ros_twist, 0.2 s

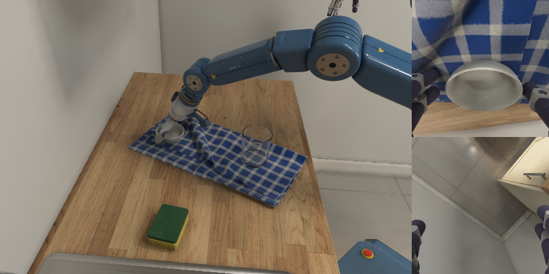R 690 -255 227, -4 7 -100, 5 100 7, 126, tips 0 -75 146, 12 74 147, -12 74 147. L 691 561 29, 42 11 -90, -25 97 0, 98, tips 0 58 146, 12 -57 147, -12 -57 147. Camera -14 1048 646, 60 -53 -60, -65 -76 2

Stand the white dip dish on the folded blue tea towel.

right_twist: {linear: {x: 0.000, y: 0.000, z: 0.000}, angular: {x: 0.00, y: 0.00, z: 0.00}}
right_gripper: {position: 0.126}
right_thumb: {thumb_x: 0.000, thumb_y: 0.000, thumb_z: 0.000}
right_index: {index_x: 0.000, index_y: 0.000, index_z: 0.000}
right_middle: {middle_x: 0.000, middle_y: 0.000, middle_z: 0.000}
left_twist: {linear: {x: -0.012, y: -0.003, z: 0.036}, angular: {x: 0.00, y: 0.00, z: 0.00}}
left_gripper: {position: 0.098}
left_thumb: {thumb_x: 0.000, thumb_y: 0.000, thumb_z: 0.000}
left_index: {index_x: 0.000, index_y: 0.000, index_z: 0.000}
left_middle: {middle_x: 0.000, middle_y: 0.000, middle_z: 0.000}
